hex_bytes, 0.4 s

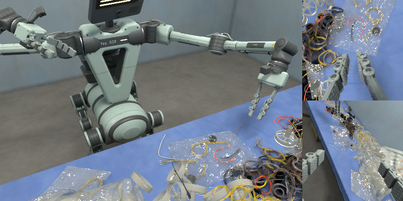R -277 326 729, 85 39 -36, -22 -37 -90, 116. L 376 526 685, -35 85 -40, -76 0 65, 18. Camera 647, 0 57 82, 100 0 0

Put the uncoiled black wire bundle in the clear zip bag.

done
